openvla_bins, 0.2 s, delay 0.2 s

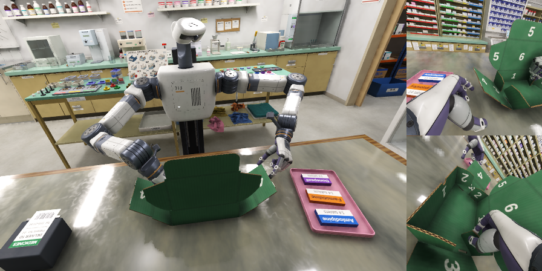R -77 229 622, 8 94 34, 99 -3 -15, 0, tips 17 43 123, 16 55 125, 7 45 63, -10 43 56, -22 42 50. L 239 128 713, -62 76 19, -20 -38 90, 49, tips 15 -3 124, 15 -91 126, 7 -43 74, -10 -40 66, -21 -39 60. Base. Camera 569, -5 -84 -53

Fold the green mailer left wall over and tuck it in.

128 129 129 139 127 129 0 128 128 128 128 128 128 128 128 128 128 128 128 128 128 128 111 125 125 116 129 114 132 128 128 128 128 128 128 128 128 128 128 128 128 128 128 128 128 128 128
